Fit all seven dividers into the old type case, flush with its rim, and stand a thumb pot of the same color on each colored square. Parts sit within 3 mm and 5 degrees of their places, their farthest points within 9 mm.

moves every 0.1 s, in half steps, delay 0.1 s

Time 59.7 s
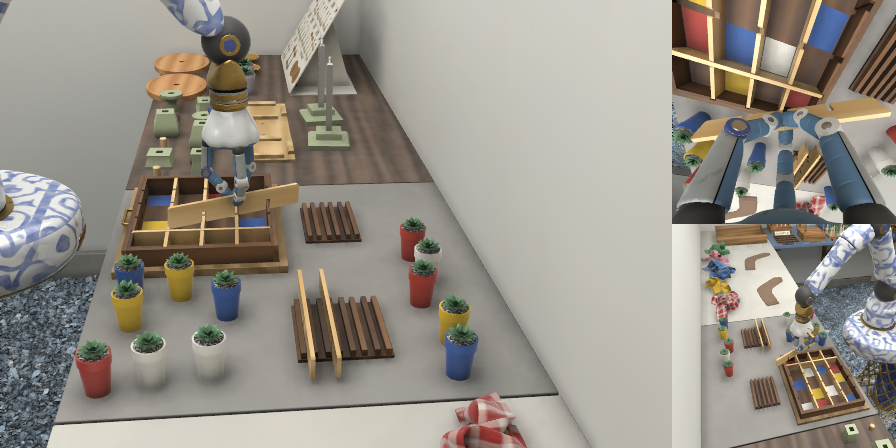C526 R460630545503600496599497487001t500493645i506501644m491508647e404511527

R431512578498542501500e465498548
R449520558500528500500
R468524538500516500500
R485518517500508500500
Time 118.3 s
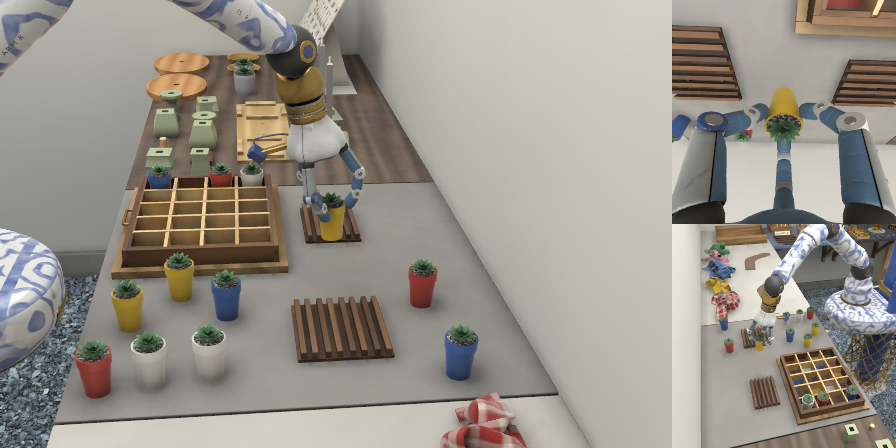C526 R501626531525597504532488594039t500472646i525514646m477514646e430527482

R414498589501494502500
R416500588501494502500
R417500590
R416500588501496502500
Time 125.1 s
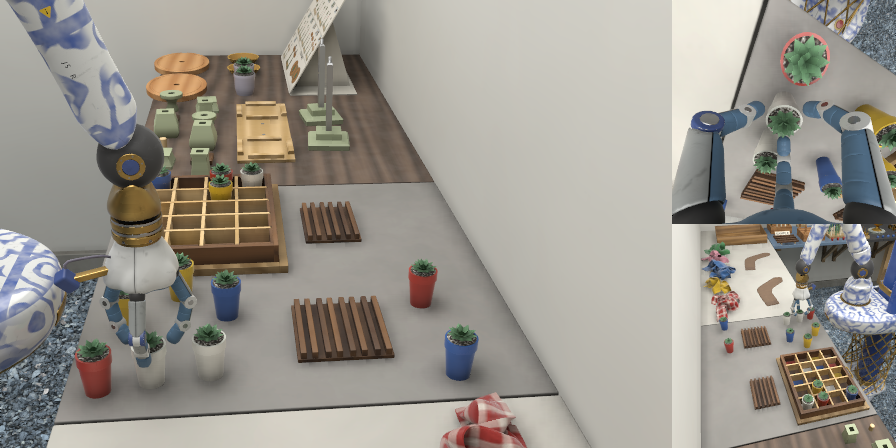C526 R447643455500600500491500600050t500467647i528517647m471516647e410508448

R500500500
hold
Rt500503500i497498500m503499500
R500500500t500505500i495497500m505498500
hold
R500502500t500502500i499499500m501499500
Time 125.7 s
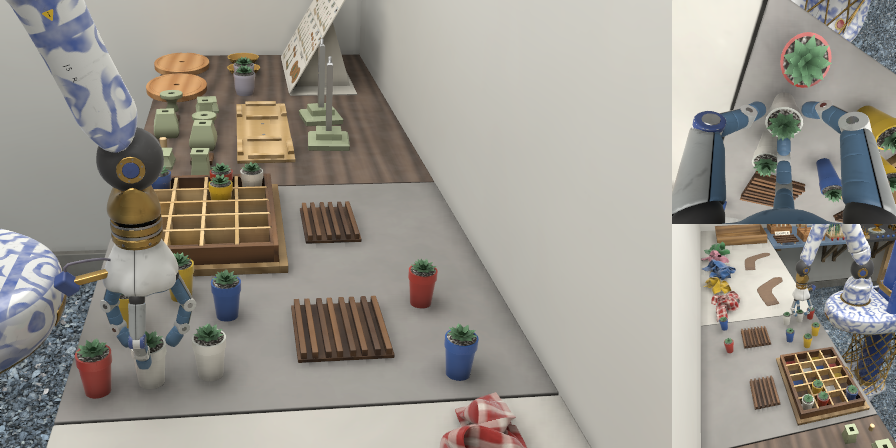C526 R447643455501600500491500600045t500469647i526515647m473515647e411508448

Rt500503499i495497498m504497498
Rt500506498i491495497m509495497
R500498500t500508497i489494495m511494495
R500490500i490494496m511494496
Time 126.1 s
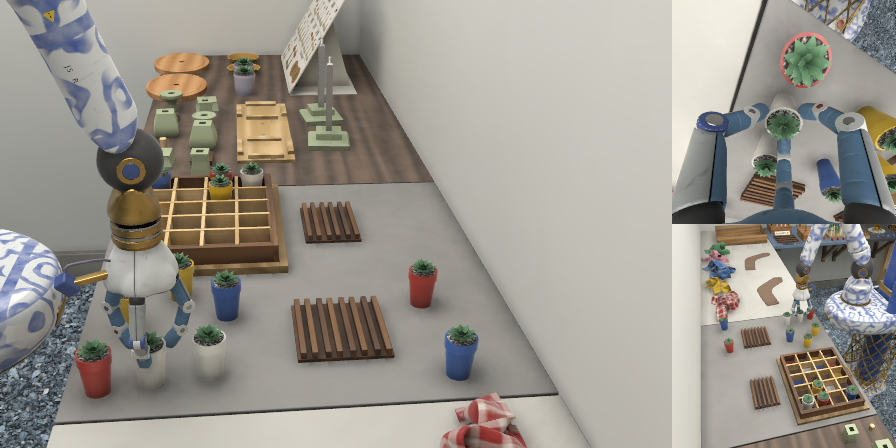C526 R447644455501600500491500600039t500472646i524513646m476514646e411508448

R499478503
R498458516500498500500
R498438535
R496436568500496500500
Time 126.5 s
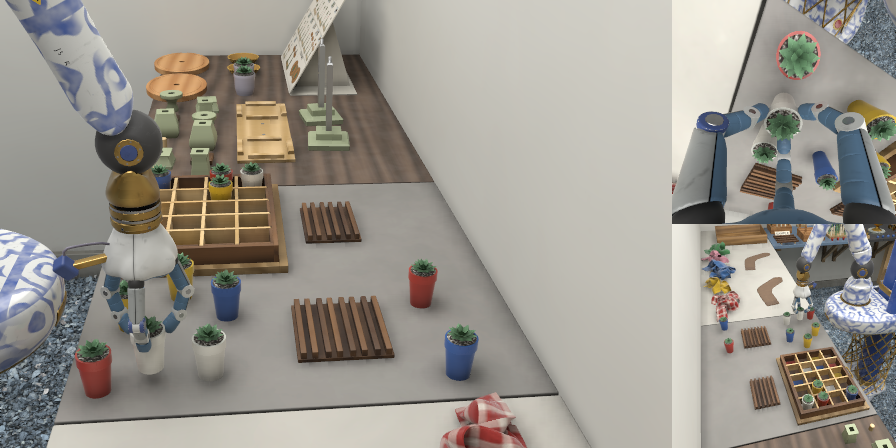C526 R447637457501600500490500599039t500472646i523513646m476514646e406506449

R494446596501496502500
R492462612501494502500
R492476619500494500500
R492488623502492499500
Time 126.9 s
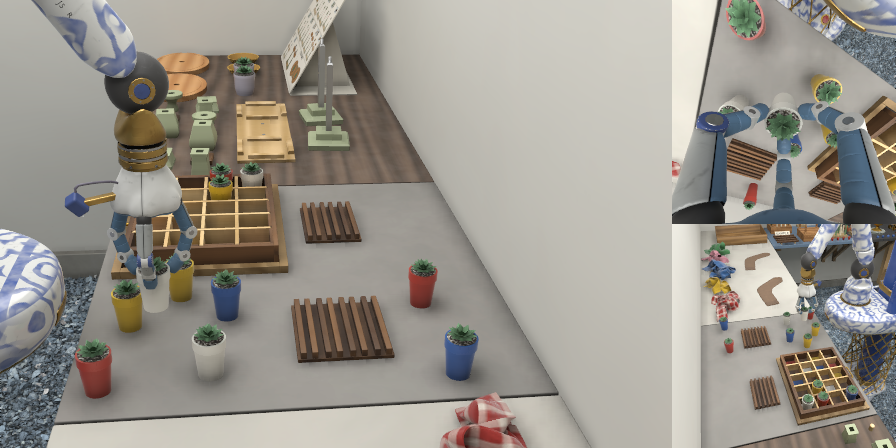C526 R445627478501600499486501599039t500472646i523513646m476514646e397502456

R492494625503492501500
R492498623503492501500
R492500623503490501500
R491502626502490499500
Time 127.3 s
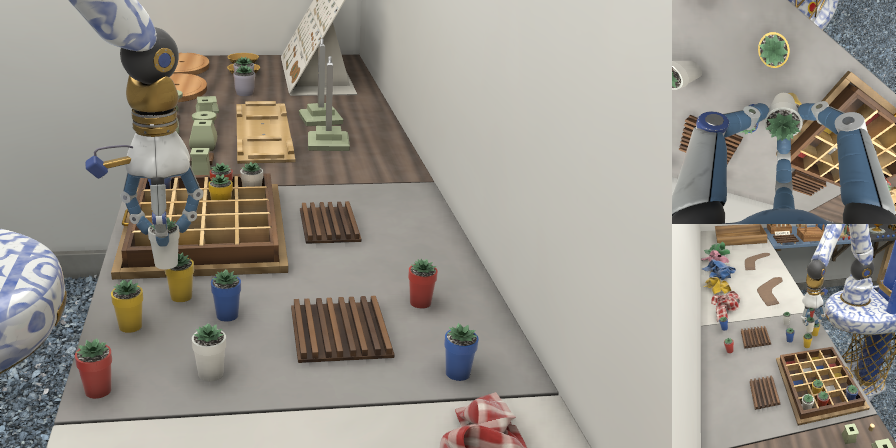C526 R443625504500600500481501598039t500472646i523513646m476514646e401504463

R492502625502490499500
R492500625502490499500
R492500623502492499500
R492500623502492499500
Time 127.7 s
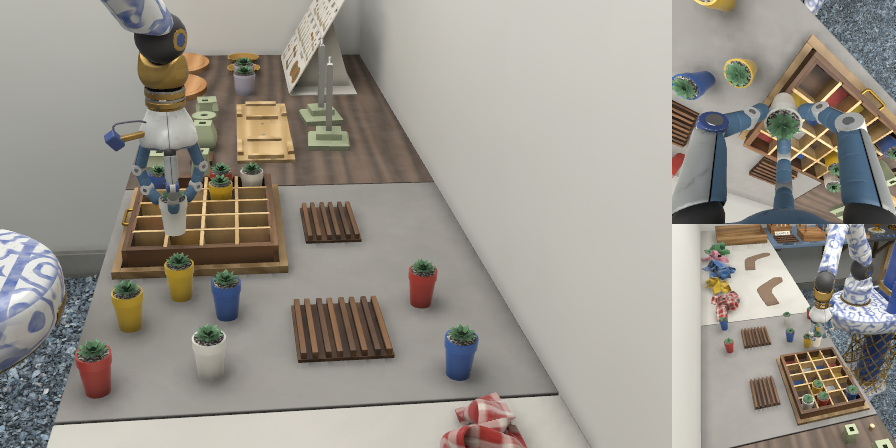C526 R440625531501600500473501596039t500472646i523513646m476514646e410509474

R492502623503492501500
R492502623503492501500
R492504623502492499500
R491508617502494499500
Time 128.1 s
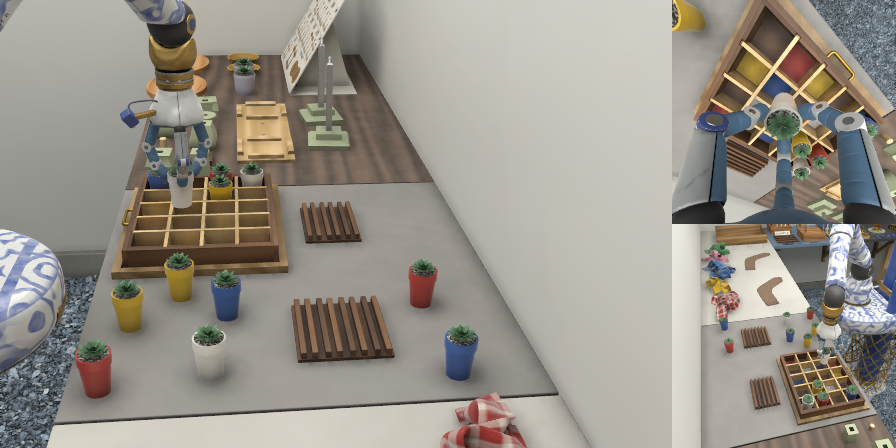C526 R438626558500600500468500595039t500472646i523513646m476514646e416519490

R492512606502496499500
R495516581502496499500
R499518552
R501516525
